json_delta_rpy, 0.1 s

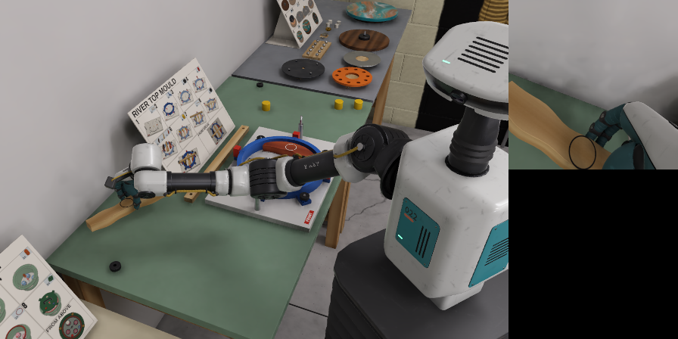R 460 -675 79, 0 0 -100, 34 -94 0, 36, tips 15 21 124, 24 72 125, 6 72 125, -9 40 59, -21 39 54. Base. Camera 591 378 970, -36 -70 -61, -89 46 -1

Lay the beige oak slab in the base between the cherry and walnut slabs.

{"arm": {"position": {"x": -0.2, "y": 0.4, "z": 18.1}, "grip": 0.22}}
